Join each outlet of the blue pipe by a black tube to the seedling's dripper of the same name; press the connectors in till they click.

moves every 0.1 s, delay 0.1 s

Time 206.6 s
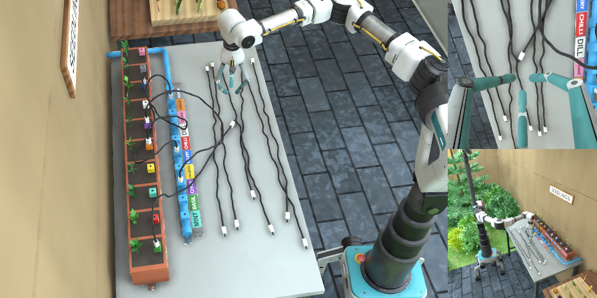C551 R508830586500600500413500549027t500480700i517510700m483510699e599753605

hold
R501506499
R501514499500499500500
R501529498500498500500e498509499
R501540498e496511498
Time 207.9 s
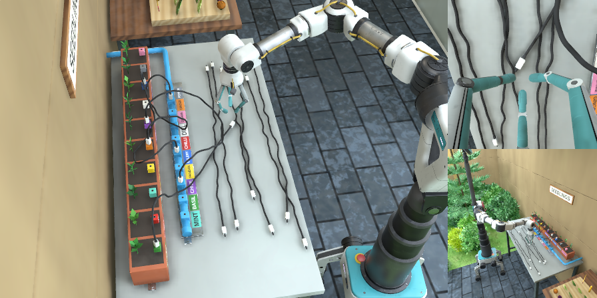C551 R508854585500600500411500545027t500480700i517510700m483510699e597761604

hold
R502505496
R502512492
R503522487
R503527485
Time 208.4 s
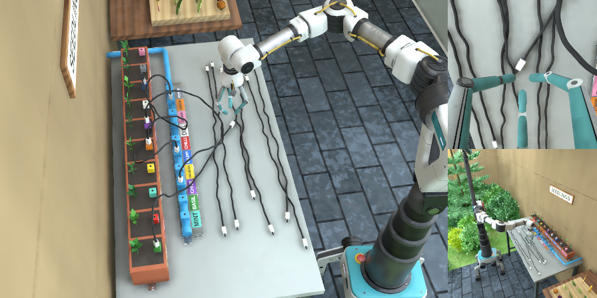C551 R508856584500600500411500545027t500480700i517510700m483510699e596762604

R502528487e493510494
R502525492e492508494
R501518496
R502513498
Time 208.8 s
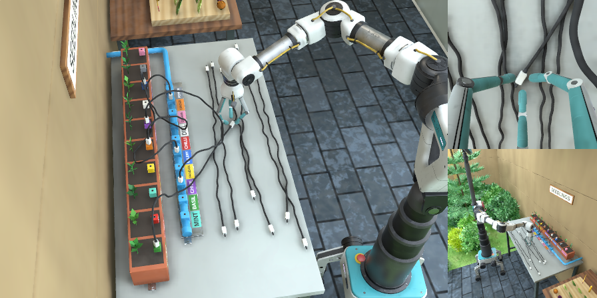C551 R509866580500600500411500545027t500480700i517510700m483510699e594765602

R501507499
hold
Ri501500500
hold
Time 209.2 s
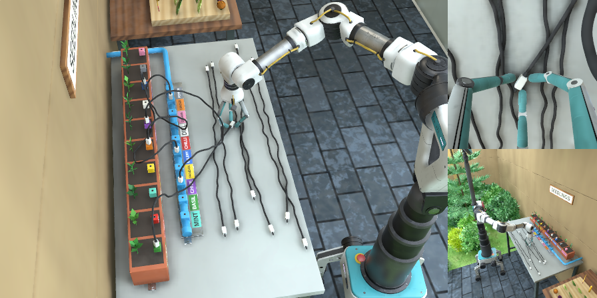C551 R509869580500600500411500545026t500480700i516510700m483510699e594766601

Rm499500500
Rt500503500i498498500m502499500
R501500499t500505500i496497500m504498500
R501499499t500505500
Rt500505500i496498500m504497500
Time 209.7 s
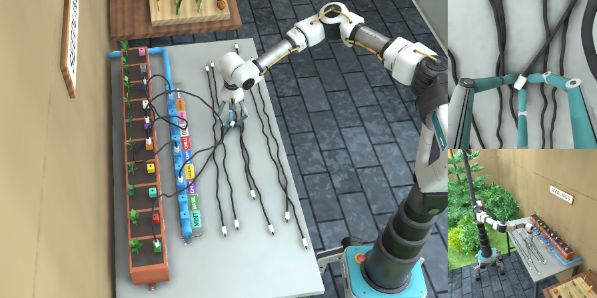C551 R509869580500600500411500545021t500483700i515508700m486509699e594767601

Rt500501500i500501500m504497500
Rt500508497i491495497m509495497
R501500499501498500500t500521491i476484488m524485488
R501500497507489497500t500533485i463476479m536477479
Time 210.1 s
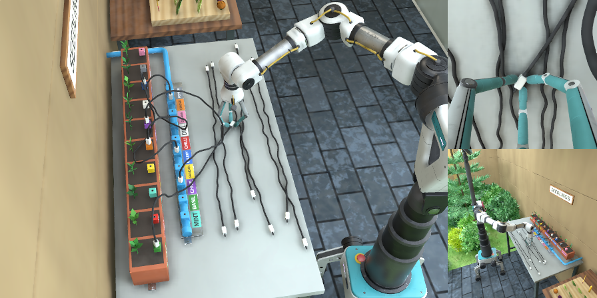C551 R509869580500600500411500545016t500484700i512508699m489508699e594767601

R500500494514479494500t500535484i467476479m532476479
R500500492519469493500t500534485i467476479m532476479
R500501493521464493500t500533485
R502502494521459493500e482499483
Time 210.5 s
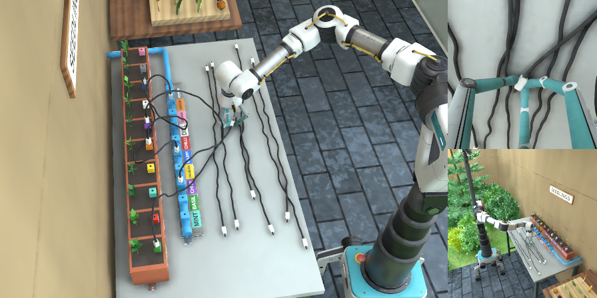C551 R509870580504599517402501520007t500487698i503508696m496508696e589767597

R503503494522456492500m532476479e485498485
R504504494522452491500e488498488
R506505495523449490500e492500492
R507506496525446488500e497503496
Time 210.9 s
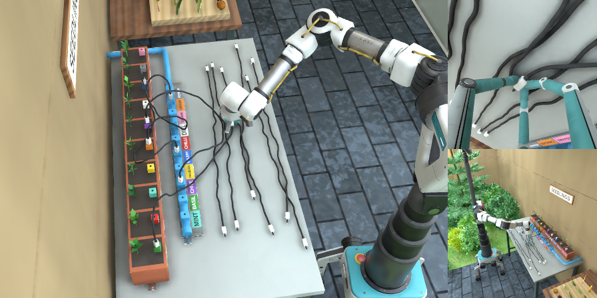C551 R508870579496591542406512467007t500487698i501508696m494507697e583765592

R508507496526443487500e502511501
R507506496529441484500i473476481e508521506
R507506497529444484500t500534485i474476482m538478478e514526511
R505502498521460488500m540479477e512520509
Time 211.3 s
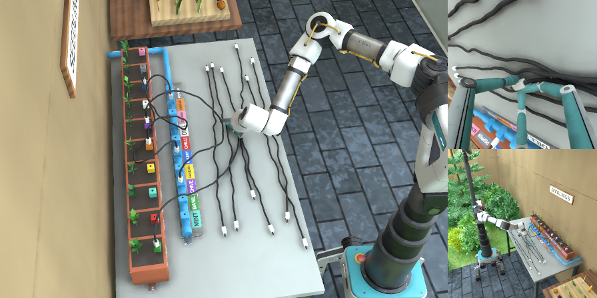C551 R509870579474576560451543424010t500487698i494507693m489504698e584768592

R505499500i479477483
R503489501504493498500m543480476
R502479501
R501469500501500501500
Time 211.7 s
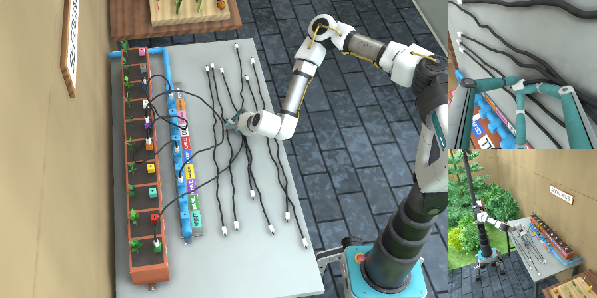C551 R509869579464570561476556421011t500487698i492506693m487503698e587772594

R501468499
R501477499
hold
hold
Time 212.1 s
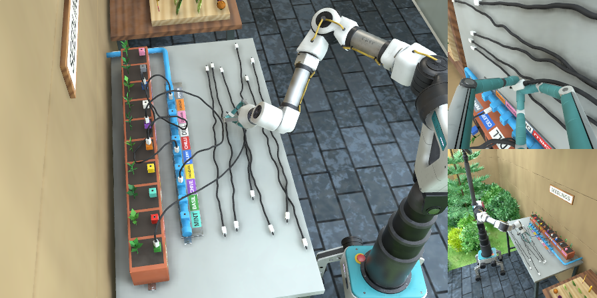C551 R509860579463570562475556421011t500487698i492506693m487503698e589768597

hold
hold
hold
hold
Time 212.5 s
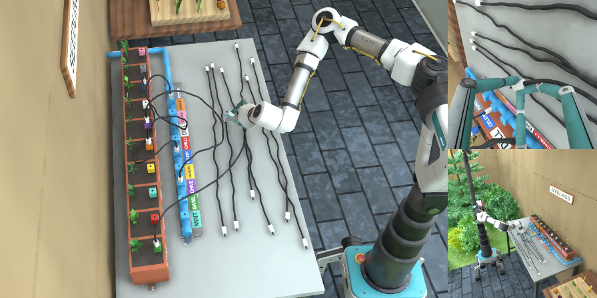C551 R509859579463570562475557421011t500487698i492506693m487503698e589768597

R504496495
R508492490500499500500
R514485482500498500500e501493502
R520481476500497500500e501490502
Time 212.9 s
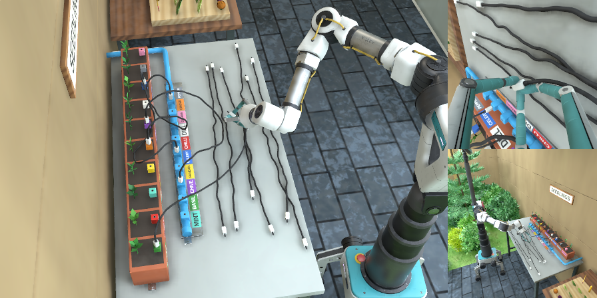C551 R510858578463570562475557421011t500487698i492506693m487503698e589768597

R524477471500496500500e501492501
R526476469500496500500e501493501
R526475468500496500500
R526475468500496500500
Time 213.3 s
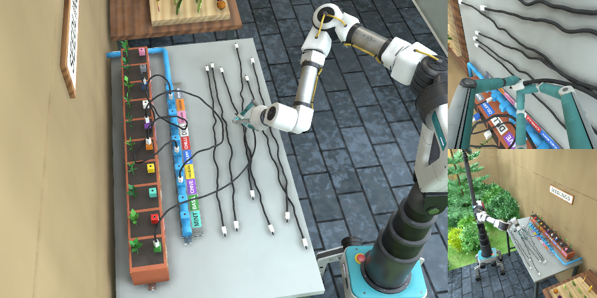C551 R518850568460570560479556420011t500487698i492506693m487503698e589765598

R526475467501496499500
R526475467501496500500
R525475468500497500500
R524477471500497500500
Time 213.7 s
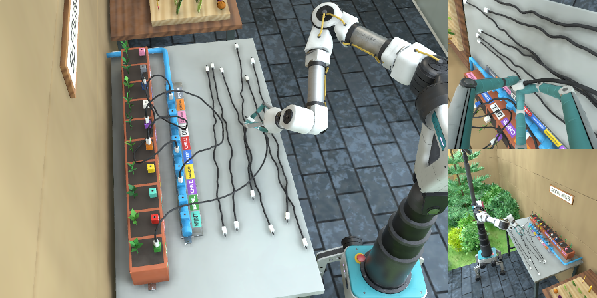C551 R527841556457569558483557419011t500487698i492506693m487503698e588763596

R519481477
R514487483501498499500e494494494
hold
hold
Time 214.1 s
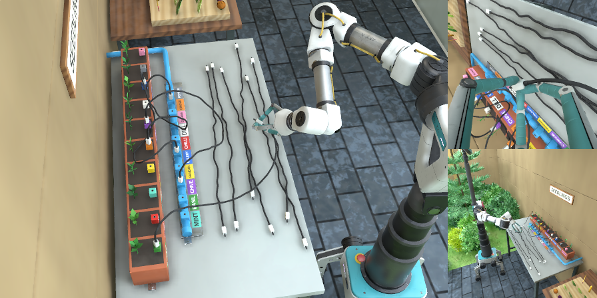C551 R533835549455569557486557419011t500487698i492506693m487503698e585761594

R502499498
hold
hold
R501499499
R500498499499500500500
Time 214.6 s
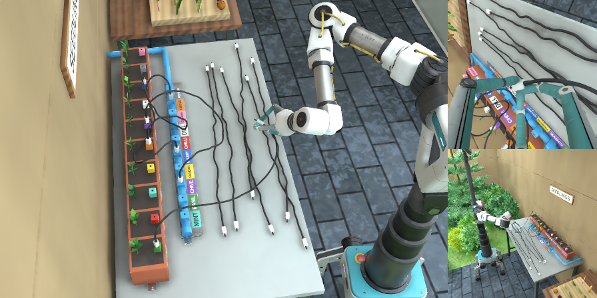C551 R534835548456569557486557419011t500487698i492506693m487503698e584760593

R497496496497502501500
R492492491495504502500
R483487484491508504500
R475481478487511506500
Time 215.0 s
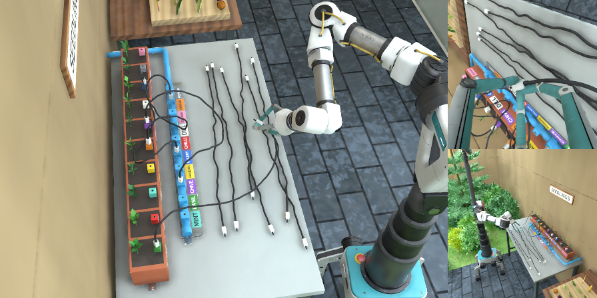C551 R532834547456571555484554418011t500487698i492506693m487503698e584760593

R467476472483514508500
R462471469480517509500
R459468467478518510500e488490485
R458467467477518510500e490489487
